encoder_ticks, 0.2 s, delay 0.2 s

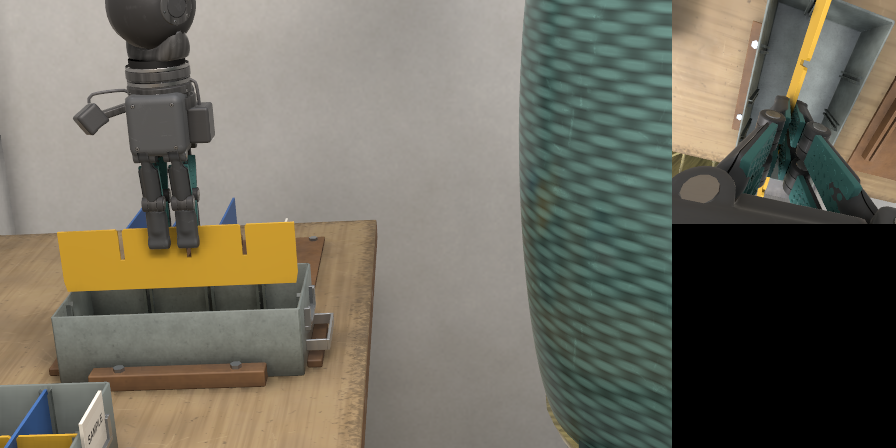R joints 123 9 60 113 -65 -58 48, 565 148 140, 0 0 -100, 64 -76 0, 2. Torso joints 660. Camera -323 822 481, 67 -68 -30, -73 -68 -6
3447,2147,2736,3329,1309,1385,2594,2,660

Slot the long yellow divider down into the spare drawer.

3444,2145,2731,3329,1305,1391,2595,0,660
